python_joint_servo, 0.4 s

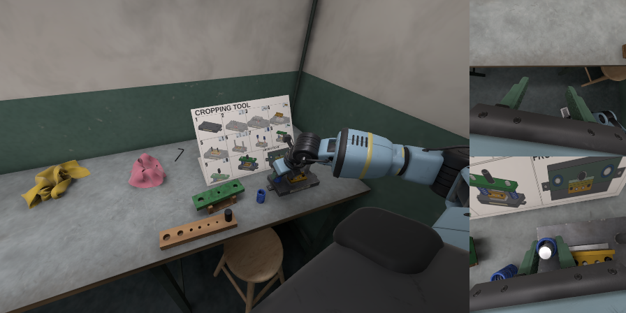R joints 69 76 -58 109 -122 62 44, 507 -450 54, 43 -6 -90, -12 -99 0, 30. L joints 60 74 -35 127 -109 73 20, 461 330 146, 42 -20 -89, -44 -90 0, 68. Torso joints 427. Base. Head -32 39. Camera 176 -45 547, 66 -41 -63, -53 -85 0
right.servo_j([1.200, 1.324, -1.017, 1.898, -2.125, 1.077, 0.764])
right.gripper.move(0.030)
left.servo_j([1.047, 1.296, -0.612, 2.216, -1.897, 1.270, 0.349])
left.gripper.move(0.068)
torso.move(0.427)
base.move(0.000, 0.000, 0.000)
head.move(-0.558, 0.682)

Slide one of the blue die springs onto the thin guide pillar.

right.servo_j([1.195, 1.330, -1.017, 1.900, -2.125, 1.070, 0.764])
right.gripper.move(0.044)
